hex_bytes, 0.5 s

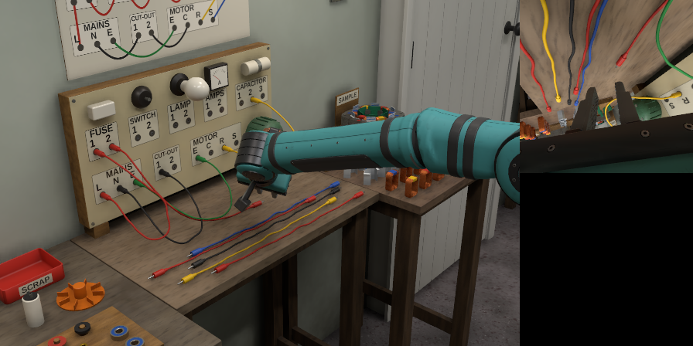R -1 644 1319, 7 70 71, -94 -19 28, 25. Base. Camera 723, -1 41 91, 100 3 0

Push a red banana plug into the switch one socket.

772975905A2D6D4805C57800800800
